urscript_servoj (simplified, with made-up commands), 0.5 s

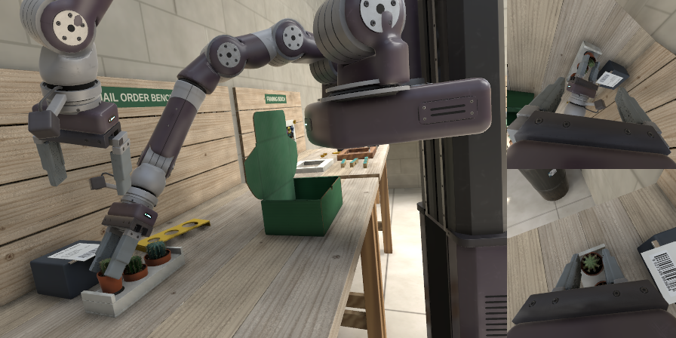R joints -34 72 16 58 99 20 56, 536 218 72, 29 60 -75, 90 -43 0, 40. L joints 24 15 45 80 41 42 -142, 487 276 245, 27 -35 -90, 96 10 26, 94. Torso joints 861. Base. Camera 151 720 301, 18 -97 -15, -98 -16 -13
right: servoj([-0.5850, 1.2526, 0.2872, 1.0049, 1.7316, 0.3536, 0.9807])
right: rq_move(145)
left: servoj([0.4219, 0.2580, 0.7819, 1.3884, 0.7074, 0.7247, -2.4830])
left: rq_move(0)
set_torso([0.861])
set_base([0.000, 0.000, 0.0000])

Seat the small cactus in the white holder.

right: servoj([-0.5854, 1.2872, 0.2866, 0.9733, 1.7388, 0.3538, 0.9734])
right: rq_move(152)
